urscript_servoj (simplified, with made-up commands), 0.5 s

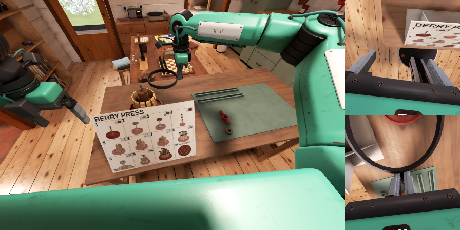R joints 107 23 -100 86 -74 88 -31, 630 -77 284, -1 0 -100, 100 3 -1, 7. L joints 110 72 -80 137 -64 104 -110, 350 299 336, 0 0 -100, 1 -100 0, 110. Torso joints 633. Base. Camera 130 -4 616, 61 -5 -79, -8 -100 0
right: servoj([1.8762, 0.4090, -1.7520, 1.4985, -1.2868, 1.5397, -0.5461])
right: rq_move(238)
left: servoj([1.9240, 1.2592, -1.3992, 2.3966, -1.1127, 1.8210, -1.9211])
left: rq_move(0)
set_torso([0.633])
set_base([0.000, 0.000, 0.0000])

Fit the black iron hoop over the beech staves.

right: servoj([1.8083, 0.1379, -1.7613, 1.2566, -1.2956, 1.4911, -0.4989])
right: rq_move(255)
left: servoj([1.9253, 1.2569, -1.3983, 2.3970, -1.1104, 1.8207, -1.9180])
set_base([0.000, 0.000, -0.0004])
